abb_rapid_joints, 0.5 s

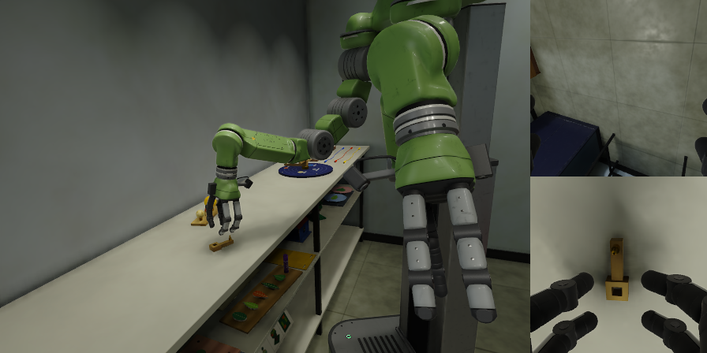R joints -29 23 25 59 133 121 41, 574 54 70, 18 -2 -98, -57 81 -12, 37, tips 18 -27 147, 18 26 147, -18 27 147, -18 -26 147. L joints 60 -5 67 69 121 129 124, 292 675 246, 4 49 -87, -54 -72 -44, 126, tips 18 74 147, 18 -74 147, -18 -74 147, -18 74 147. Torso joints 702. Base. Camera 470 925 437, -3 -97 -25, -100 5 -7
T_ROB_R: MoveAbsJ [-29.5,22.7,24.5,59.4,132.6,121.2,41.0], vmax, fine, tool0;
T_ROB_R: g_MoveTo 36.5;
T_ROB_R: Set_thumb [18.0,-26.7,146.7];
T_ROB_R: Set_index [18.4,25.8,146.7];
T_ROB_R: Set_middle [-18.4,26.6,146.8];
T_ROB_R: Set_ring [-18.4,-26.1,146.9];
T_ROB_L: MoveAbsJ [60.3,-5.1,67.1,68.8,120.9,129.5,124.0], vmax, fine, tool0;
T_ROB_L: g_MoveTo 126.1;
T_ROB_L: Set_thumb [18.4,74.0,146.6];
T_ROB_L: Set_index [18.4,-74.1,146.5];
T_ROB_L: Set_middle [-18.4,-74.1,146.5];
T_ROB_L: Set_ring [-18.4,74.1,146.5];
Set_torso [701.7];
Set_base [0.0,0.0,0.0];

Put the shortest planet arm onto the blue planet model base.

T_ROB_R: MoveAbsJ [-26.1,37.5,12.5,43.2,142.6,113.9,43.4], vmax, fine, tool0;
T_ROB_R: g_MoveTo 36.9;
T_ROB_R: Set_thumb [18.0,-26.8,146.7];
T_ROB_R: Set_index [18.4,26.1,146.7];
T_ROB_R: Set_middle [-18.4,26.1,146.0];
T_ROB_R: Set_ring [-18.4,-26.0,147.0];
T_ROB_L: MoveAbsJ [60.4,-5.2,67.2,68.9,121.0,129.5,123.8], vmax, fine, tool0;
Set_base [-0.1,-0.2,0.0];
